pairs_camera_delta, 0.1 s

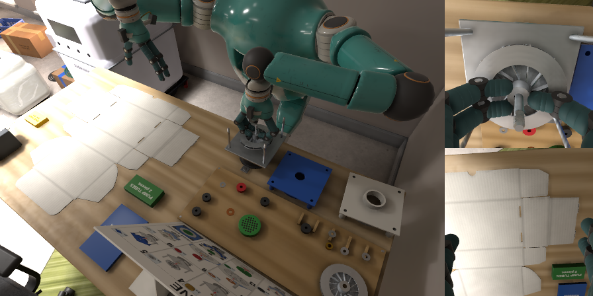R -232 -245 812, 7 64 76, 83 39 -40, 126, tips 0 -75 146, 12 74 147, -12 74 147. L 97 -36 772, 7 64 77, 83 39 -40, 13, tips 0 17 129, 12 -14 131, -12 -13 131. Base. Camera 1406, -7 -64 -77

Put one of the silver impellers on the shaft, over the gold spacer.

R: position x=+0 y=+0 z=+0 | L: position x=+0 y=+2 z=+2 rotation rx=+0.0 ry=+0.0 rz=-0.1 grip=-13 thumb thumb_x=+0 thumb_y=-3 thumb_z=-1 index index_x=+0 index_y=+4 index_z=-2 middle middle_x=+0 middle_y=+4 middle_z=-2 | base forward=+0 left=+0 turn_left=+0.0
